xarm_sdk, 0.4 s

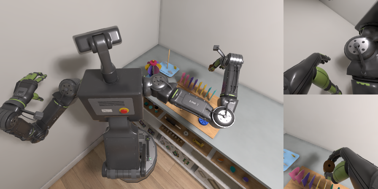R 264 -592 244, 29 29 -91, 73 -68 1, 30, tips 15 23 125, 24 68 125, 6 68 125, -10 43 56, -22 42 50. L 8 342 374, 69 14 -71, -73 17 -66, 96, tips 15 12 123, 21 -106 124, 4 -106 125, -13 -107 122, -28 -104 102. Base. Camera -441 -162 879, 61 3 -79, 0 -100 -4
right.set_servo_cartesian([263.6, -592.2, 243.6, 179.1, -24.3, 47.7])
right.set_gripper_position(270)
right.move_thumb(15.3, 22.7, 124.7)
right.move_index(24.2, 68.3, 125.2)
right.move_middle(6.4, 67.9, 125.4)
right.move_ring(-10.0, 43.3, 55.7)
right.move_little(-21.8, 41.9, 50.5)
left.set_servo_cartesian([8.5, 342.2, 373.9, -137.0, 12.9, -91.7])
left.set_gripper_position(850)
left.move_thumb(15.0, 12.0, 123.1)
left.move_index(21.1, -105.7, 124.2)
left.move_middle(4.0, -106.2, 125.3)
left.move_ring(-12.5, -106.9, 121.5)
left.move_little(-28.1, -104.4, 102.2)
base.move(0.0, 0.0, 0.0)

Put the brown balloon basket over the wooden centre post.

right.set_servo_cartesian([340.0, -522.3, 244.9, 179.3, -24.7, 47.9])
right.set_gripper_position(141)
right.move_thumb(16.9, 35.6, 121.7)
right.move_index(23.4, 62.0, 123.7)
right.move_middle(6.1, 61.4, 123.4)
right.move_ring(-10.3, 42.7, 56.0)
right.move_little(-21.3, 41.4, 51.4)
left.set_servo_cartesian([8.5, 341.9, 373.8, -137.1, 12.9, -91.7])
base.move(-0.1, -0.1, 0.0)
